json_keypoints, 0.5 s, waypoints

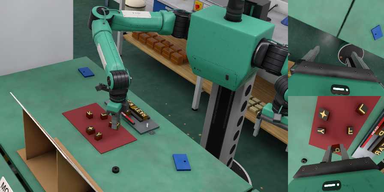R 613 -160 70, 0 1 -100, -94 -33 0, 27. L 467 424 232, 0 0 -100, 0 -100 0, 110. Base. Camera 1671 721 1055, -70 -50 -52, -62 78 9
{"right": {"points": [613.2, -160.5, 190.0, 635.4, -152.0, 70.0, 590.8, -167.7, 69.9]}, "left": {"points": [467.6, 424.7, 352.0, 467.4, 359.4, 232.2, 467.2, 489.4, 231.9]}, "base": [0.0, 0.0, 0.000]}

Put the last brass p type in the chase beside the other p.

{"right": {"points": [543.9, -179.8, 192.1, 544.8, -168.9, 72.2, 542.8, -189.0, 72.1]}, "left": {"points": [467.9, 424.3, 352.9, 467.6, 359.2, 233.0, 467.5, 489.2, 232.8]}, "base": [0.1, 0.1, 0.000]}
